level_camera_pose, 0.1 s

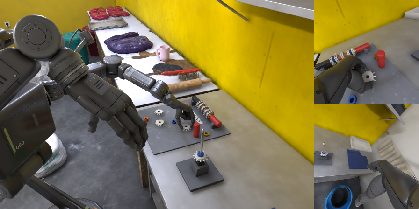R -96 308 360, 0 100 0, 95 0 -30, 96, tips 15 -12 123, 21 106 124, 4 106 125, -13 107 122, -28 104 102. L 117 702 860, 11 93 -36, -97 2 -25, 21, tips 16 -22 125, 16 -73 125, 6 -44 70, -10 -40 62, -21 -40 56. Base. Camera 731, -2 55 83, 100 4 0
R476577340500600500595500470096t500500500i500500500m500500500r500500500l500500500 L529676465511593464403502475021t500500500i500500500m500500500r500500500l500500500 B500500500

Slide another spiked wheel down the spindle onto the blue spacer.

L530668464511593464403502475006t501483496i501516496m500500497r500500498l500500498
